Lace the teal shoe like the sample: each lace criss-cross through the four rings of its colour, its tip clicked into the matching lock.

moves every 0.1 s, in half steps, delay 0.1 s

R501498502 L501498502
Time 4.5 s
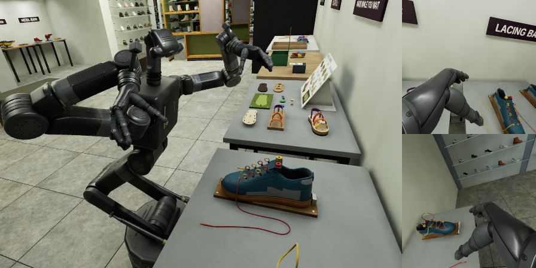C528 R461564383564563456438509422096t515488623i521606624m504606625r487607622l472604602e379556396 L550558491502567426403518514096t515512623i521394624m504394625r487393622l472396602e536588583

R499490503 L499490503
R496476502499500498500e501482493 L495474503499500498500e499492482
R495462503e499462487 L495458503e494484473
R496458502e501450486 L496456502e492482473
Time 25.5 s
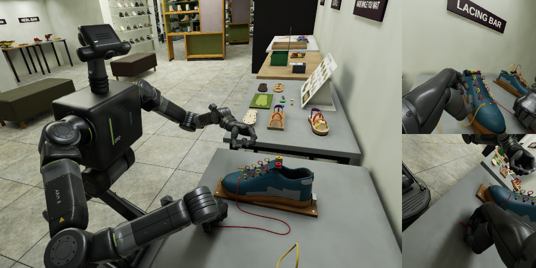C528 R497651381501600500528500596000t518538606i519552608m507543572r490540564l479539558e421617338 L532616436493551414414541531004t518467607i518439608m506457574r490460566l479461560e475636544

Rm500500497r500500497l501501497
Rm500500497
Rm500500497r500500497l500500498
Rm500500497l500500498
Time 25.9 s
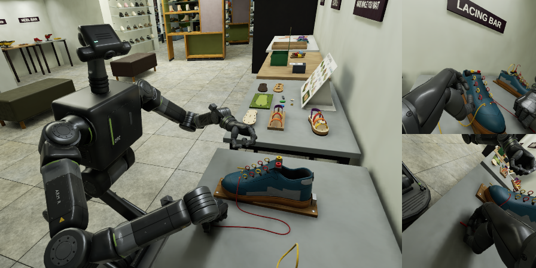C528 R497651381501600500528500596000t518538606i519552608m507544568r490540561l479540554e421617338 L532616436493551414414541531004t518467607i518439608m506457574r490460566l479461560e475636544

Rm500500497r500501497l500500498
hold
R500494500500502500500m500500497r500501498l500501499 L507516492490500508500
R500484500500504500500 L521542479477498517500
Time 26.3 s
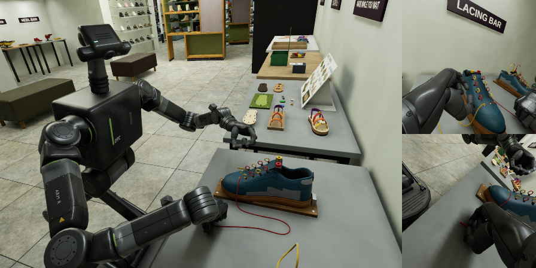C528 R497651381500600500528500596000t518538606i519552608m507544565r490541558l479540552e421617338 L533617436493549413414540530004t518467607i518439608m506457574r490460566l479461560e475637544

R504474503503510496500 L524554469475498521500
R507468505506518494500m500501499r499501499l500501499 L518544467479498516500
R509466509510530492500 L508530466489498509500
R513466511512540489500 L500522468
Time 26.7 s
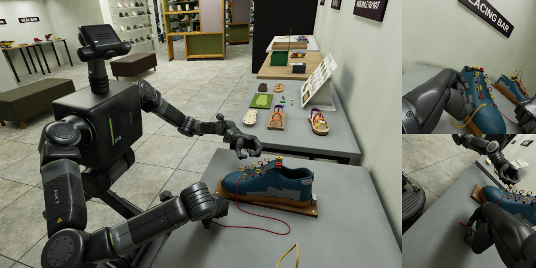C528 R499646382503600503539496592000t518538606i519552608m507544563r490542557l478541551e419617337 L537625429489536407409534524004t518467607i518439608m506457574r490460566l479461560e473642537

R516464512513548486500r500501499 L498512476498500501500
R518464513515552485500
R518464513516552487500
R518464513517554486500 L498498501
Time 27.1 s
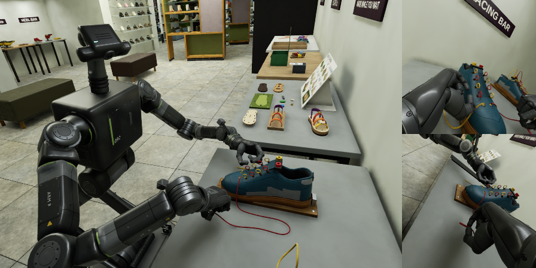C528 R503639384515598510566483573000t518538606i519552608m507544563r490542556l478541551e412618335 L537627426489535407409534524004t518467607i518439608m506457574r490460566l479461560e473643534

R517464514516554484500
R518466515515554485500
R519466517516554487500
R519464517517554486500
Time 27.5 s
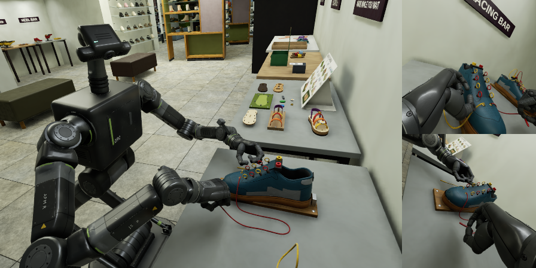C528 R507633387528595512585470542000t518538606i519552608m507545563r490542556l478541551e409620335 L537627425489535407409534524004t518467607i518439608m506457574r490460566l479461560e473643534

R519464517516554484500
R518464515515552485500
R518468520516552487500
R520474523516552487500
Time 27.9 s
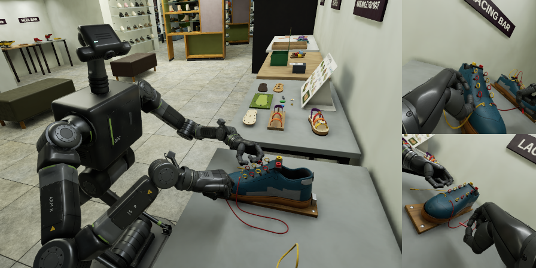C528 R511626390541591510591458507000t518538606i519552608m507545563r490542556l478541551e413628341 L537627425489535407409534524004t518467607i518439608m506457574r490460566l479461560e473643534

R521486534515552485500
R523498546513552486500
R524508555514552488500
R525512562514550488500
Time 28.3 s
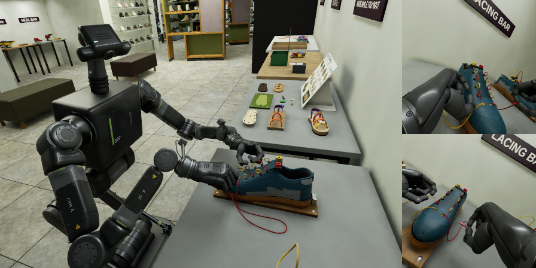C528 R517625397551586504583452472000t518538606i519552608m507545563r490542556l478541551e423640358 L537627426489535407409534524004t518467607i518439608m506457574r490460566l479461560e473643534

R527512561512544489500e552536602
R528508555509536491500e548520588
R531498544505524493500
R534494536
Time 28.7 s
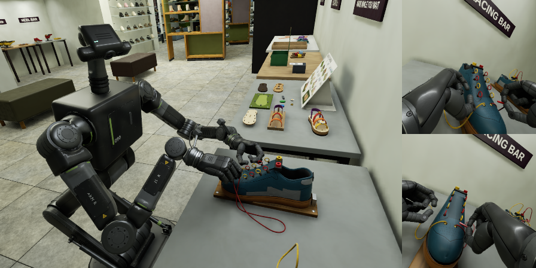C528 R523627408556583496570450449000t518538606i519552608m507545563r490542556l478541551e432645375 L537627426489535407409534524004t518467607i518439608m506457574r490460566l479461560e473643534

R531494526499504498500
R525498516
R516500507
hold
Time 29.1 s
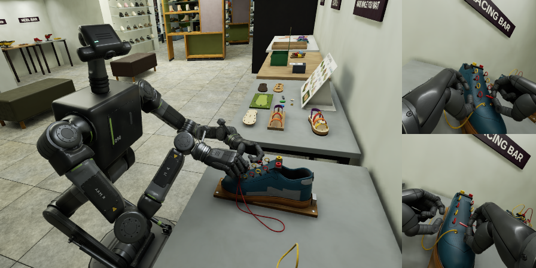C528 R528627412557582495569449448000t518538606i519552608m507545563r490542556l478541551e436643380 L537627426489535407409534524004t518467607i518439608m506457574r490460566l479461560e473643534

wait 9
L497496499
hold
hold
hold
R500502500505500497500 L493496492
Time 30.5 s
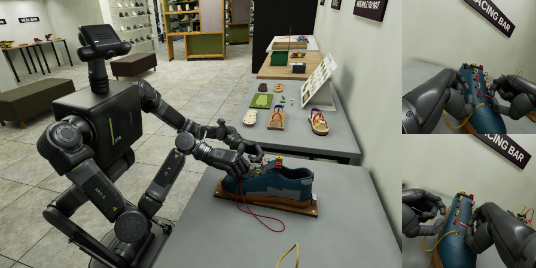C528 R528627412557582495569449448000t518538606i519552608m507545563r490542556l478541551e436643380 L537627426489535407409534524004t518467607i518439608m506457574r490460566l479461560e473643534

R504506500511498494500 L491496487
R507508501511496494500 L489496483502498499500
R507504501508494493500 L490498485
R508500507501490497500 L490498485
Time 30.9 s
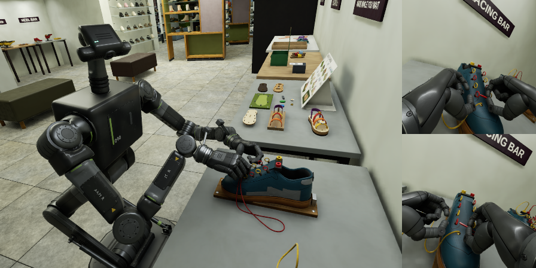C528 R530628412560580501568450447000t518538606i519552608m507545563r490542556l478541551e434645380 L535627423490536407409534523004t518467607i518439608m506457574r490460566l479461560e472645531

R509496511494484501500 L491498489
R509494513489480504500 L493496488
R509492513486478503500 L494498489
R509494513487478505500e513478474 L493498488
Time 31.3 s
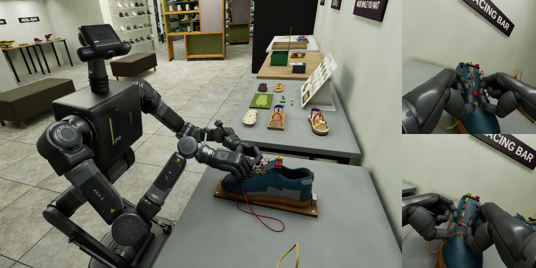C528 R532628415558581503575448458000t518538606i519552608m507545563r490542556l478541551e436643377 L534627421490536407409534523004t518467607i518439608m506457574r490460566l479461560e471646529

R509494511487478505500 L494498489
R505494509
L496498497
R496498502500498500500
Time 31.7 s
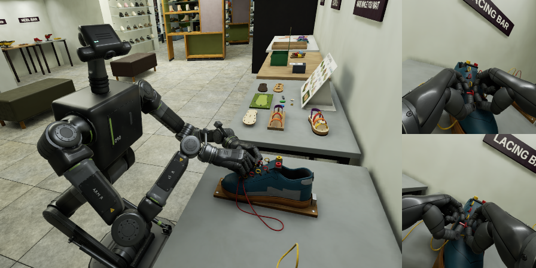C528 R533627417556583503579448469000t518538606i519552608m507545563r490542556l478541551e438640374 L534627420490536407409534523004t518467607i518439608m506457574r490460566l479461560e471647528

R497498499 L497498499
hold
hold
Lt500498500i501505500
Lt500501500
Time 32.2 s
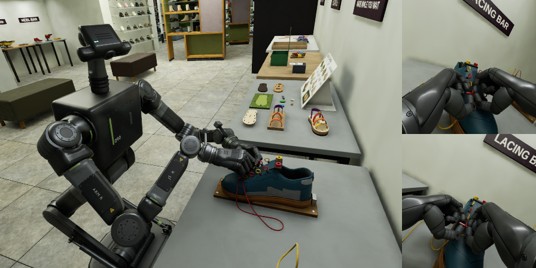C528 R533627416556583504580448470000t518538606i519552608m507545563r490542556l478541551e437640374 L534627420490536407409534523004t518467607i518439608m506457574r490460566l479461560e471647528

Li501505500
Li500505500
Li500505500
Lt500499500i500501500
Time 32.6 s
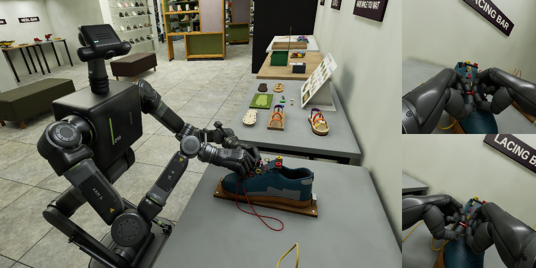C528 R533627416556583504580448470000t518538606i519552608m507545563r490542556l478541551e437640374 L534627420490536407409534523002t518468607i519445608m506457574r490460566l479461560e471647528

Lt500496498i500502498m500500499r500500499l500500499
Lt500493497i501504497m500500497r500500497l500500497
Lt500492496i501506496l501500497
Lt500496498i501504497m500500497r500500497
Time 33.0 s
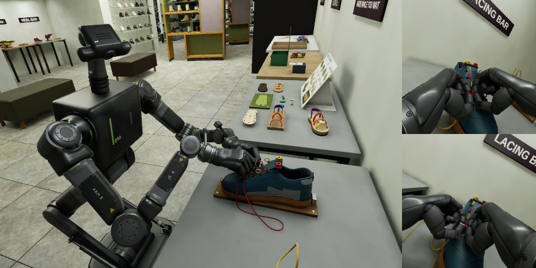C528 R533627417556583504580448470000t518538606i519552608m507545563r490542556l478541551e437640374 L534627420490536407409534523000t518464605i519447607m506457572r490460564l479461558e471647528

Lt500497499i501504498m500500497r500500497l501499497
Lt500499500i500503499m500500497
Lm500500497r500500497
Lm500500497r500499497l500499498
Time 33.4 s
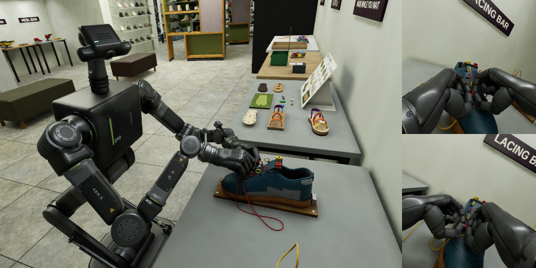C528 R533627416556583504580448470000t518538606i519552608m507545563r490542556l478541551e437640374 L534627420490536407409534523000t518463605i519448607m506456569r490460561l479460555e471647528

Lt500498500m500500497
Lt500497499m500499498
Lr499499499
Li501504498m500499499l500500499
Lt500497499r500499499
Lm500500499r500499499l500499499
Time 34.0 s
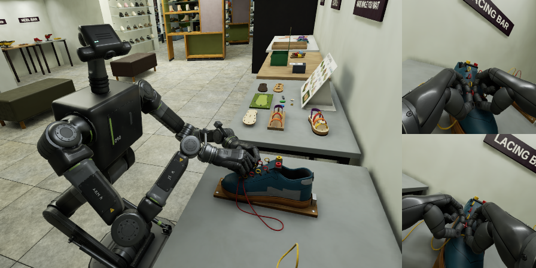C528 R533627416556583504580448470000t518538606i519552608m507545563r490542556l478541551e437640374 L534627420490536407409534523000t518463605i519448607m506455565r490458558l478459553e471647528

Lm500500499r500499499
Lr500499499
Lm500500499
Lt500498499i500502499
Lt500500499i500501500m500500501
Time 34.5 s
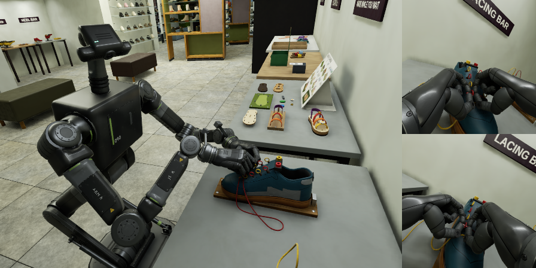C528 R533627416556583504580448470000t518538606i519552608m507545563r490542556l478541551e437640374 L534627420490536407409534523000t518463606i519448608m506455564r490457557l478458552e471647528

Lt500501500i500499500m500500501r500501500
Lt500502500i500498500
Lt500503500i500497499
Lt500503500i500497500
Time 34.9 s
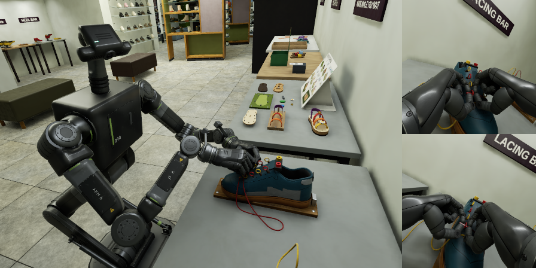C528 R533627416556583504580448470000t518538606i519552608m507545563r490542556l478541551e437640374 L534627420490536407409534523000t518465605i519445608m506455564r490458557l478458552e471647528

Lt500503500i500496500
Lt500501500i499495500m500501503r500501502l500501502
Lt500500501i499496500m500501505r500500504l500502504
Lt500500501m500501507r500501503l500500503
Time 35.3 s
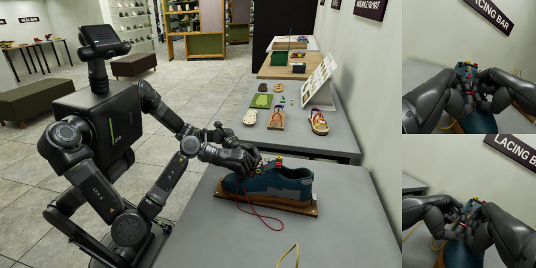C528 R533627416556583504580448470000t518538606i519552608m507545563r490542556l478541551e437640374 L534627420490536407409534523004t518467606i519440607m506456567r490459559l478459554e471647528

Lm500500506r500502504l501501504
R498496501 Lm500500502r500502504l501501504
L497500499m500500502
Lm500500502r500500502l500501502
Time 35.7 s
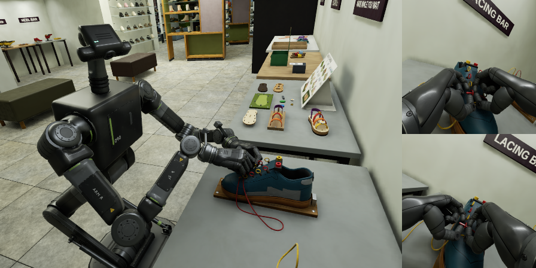C528 R533627417556583504580448470000t518538606i519552608m507545563r490542556l478541551e438640374 L534627420490536407409534523004t518467606i518439608m506457572r490461564l479461558e471647528

Lr500500502
Lr500499501l500500501
Lr500499501
Lt500497500i500502500
Lt500495500i500505500
hold
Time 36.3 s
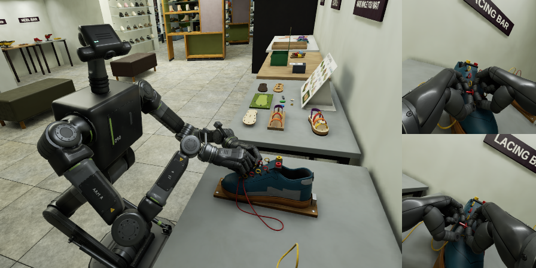C528 R533627417556583504580448470000t518538606i519552608m507545563r490542556l478541551e438640374 L534627420490536407409534523003t518466606i518440608m506457574r490460566l479461560e471647528

Lt500501500i501505500
Li501505500
Li501505500
Lt500498499i500501499
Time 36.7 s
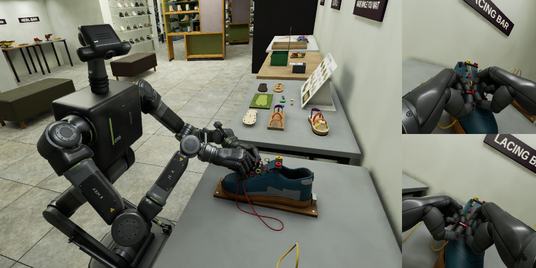C528 R533627417556583504580448470000t518538606i519552608m507545563r490542556l478541551e438640374 L534627420490536407409534523000t517467607i519446608m506457574r490460566l479461560e471647528

Lt500495497i500502497m500500498r500500498l500500498
Lt501492496i501505496m500500497r500500497l501500497
Lm500500497
Lt501496499i501504498m500500497r500500497l501499497
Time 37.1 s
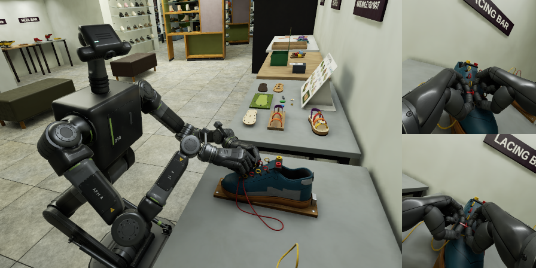C528 R533627417556583504580448470000t518538606i519552608m507545563r490542556l478541551e438640374 L534627419490536407409534523000t518463604i519447607m506456572r490460564l479461558e471647528

Lt500499501i500502500m500500497r500500497
L498496501m500500497l500500498
Lt500499500i500502499m500500497r500500497l500500498
Lt500497499i500504498m500500497r499499498
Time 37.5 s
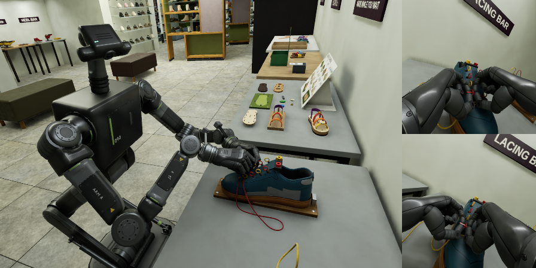C528 R533627417556583504580448470000t518538606i519552608m507545563r490542556l478541551e438640374 L534627420490536407409534523000t517463606i519447608m507456568r491460561l479460555e471647528

Ll500499498
Lm500499498
Lr500499499
hold
Lt501497499r500499499
hold
Li501504498
hold
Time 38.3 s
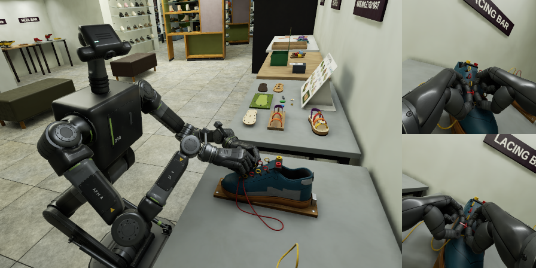C528 R533627417556583504580448470000t518538606i519552608m507545563r490542556l478541551e438640374 L534627420490536407409534523000t517463606i519447607m507455565r490458558l479459553e471647528

Rr500501500 Lt501496498m500500499r500499499l500499499
Rt501503498i501498498m500500503r500500502l500499501
Rt500498499i499504499m500499507r500498506l501498505
Rt500495500i499508500m499500508r500498505 Lm500500499r500500499l500500499
Rt500494502i499509501m499500506r500498507l500499504 Li500505497
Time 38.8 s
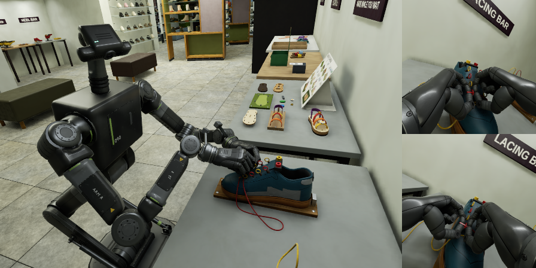C528 R533627417556583504580448470000t518538605i519554607m507544567r490541560l479540554e438640374 L534627420490536407409534523000t518463606i519447607m507455564r490457557l478458552e471647528

Rt500496502i499506501m500501504l500500502 Lt500496498
Rm500500502r500500504l500500502 Lr500499499
Rt500499500m500500502 Lt500495498
R496496500l500500502 L498498501t501495498i501505497
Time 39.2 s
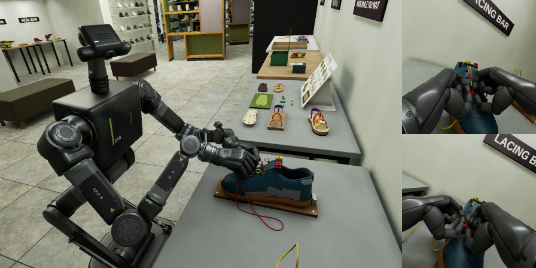C528 R533627417556583504580448470005t518533607i518562608m506544572r490540565l478539557e438640374 L534627420490536407409534523000t517462605i519448607m507455563r490457556l478458551e471647528

R489484501 L502498512
R479472500502500499500i500499500m500500501 L508496527502500499500
R476464493506496499500l501500501 L514490542504502495500i501506497
R475468484512492498500 L520482553507504492500t501495498
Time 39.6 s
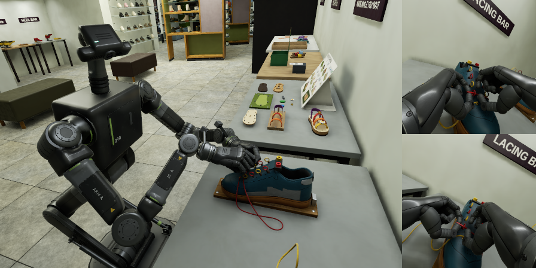C528 R531624417556583504580448469005t518532607i518562608m506544574r490540566l478539559e438639373 L535627423490536407409534524000t517462605i519448607m507455563r490457556l478458551e472644532

R480472468523488496500 L524472564513504486500
R481478453534482495500 L530462575517506481500
R481480442542478493500 L533448580521508477500t501494497
R481480437545474491500e428498428 L534434582523508476500i501506496
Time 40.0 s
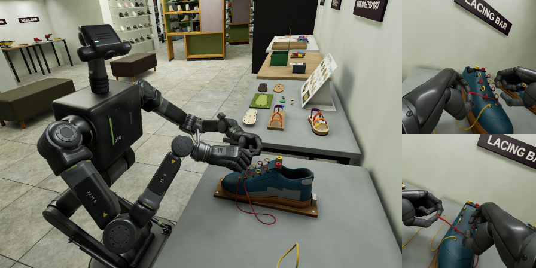C528 R528619411557579523581451468005t518532607i518561608m506544574r490540566l479539559e429640364 L540622436491545411414541530000t517462606i519448607m507455563r490457556l478458551e478633546

R483482436548474492500e428490428 L532416583523508476500t501493497
R485482435548474492500 L533404585523508476500i501507496
R484484438546474493500 L535398584523508476500
R485484440544476492500 L535396584525508475500
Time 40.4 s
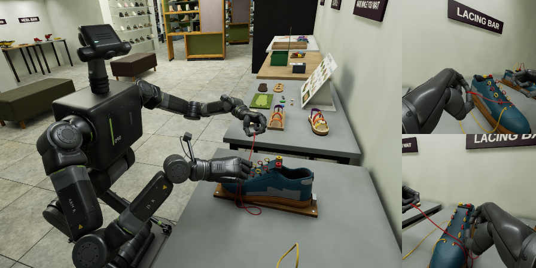C528 R525615400554563556584457468005t518532607i518561608m506544574r490540566l479539559e416637351 L547607453495560420423548541000t517462606i519448607m507455563r490457556l478458551e483619554

R488488458531484494500 L532394583525508475500
L532392583525508475500
L532394583523508476500
L533394585523508476500
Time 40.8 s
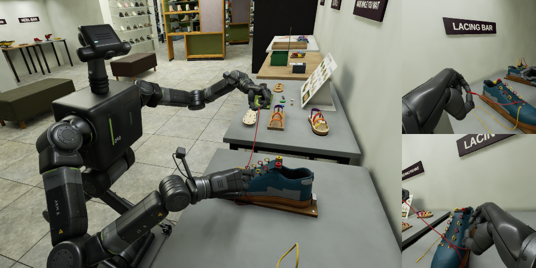C528 R523613394550551570586459469005t518532607i518561608m506544574r490540566l479539559e411635346 L554587469502573431434553554000t517462606i519448607m507455563r490457556l478458551e488606557

L533396585525508475500
L532396583525508475500
L531396581523508476500
L530400579521506477500
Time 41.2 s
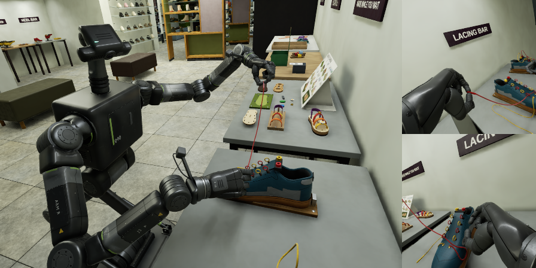C528 R523613394550551570586459469005t518532607i518561608m506544574r490540566l479539559e411635346 L563565489512582445448553567000t517462606i519448607m507455563r490457556l478458551e494592554

L529408573521506479500
L525420566516504484500
L520432557510502490500
L517448548
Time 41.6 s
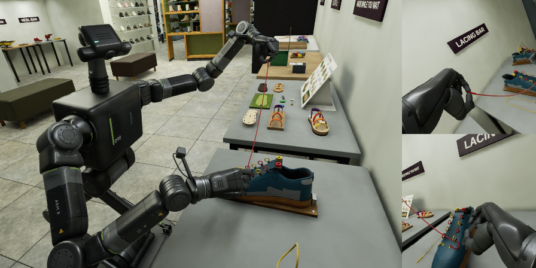C528 R523613394550551570586459469005t518532607i518561608m506544574r490540566l479539559e411635346 L568551501520586453456551574000t517462606i519448607m507455563r490457556l478458551e497576548

L509468529
hold
hold
hold
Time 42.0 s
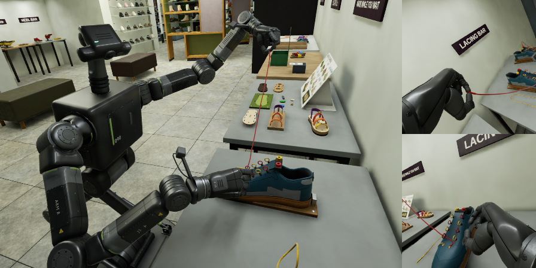C528 R523613394550551570586459469005t518532607i518561608m506544574r490540566l479539559e411635346 L570546506520586454456550574000t517462606i519448607m507455563r490457556l478458551e498571547

hold
hold
L493540474511504487500
L489586451521508477500e488574532
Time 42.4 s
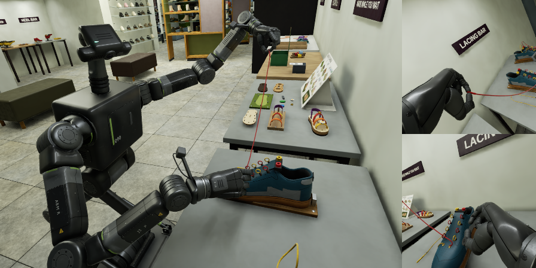C528 R523613394550551570586459469005t518532607i518561608m506544574r490540566l479539559e411635346 L570546506521586454456550574000t517462606i519448607m507455563r490457556l478458551e498573547

L485618435529510470500
L482618434529510470500
L480618435530510467500
L480618435530510467500
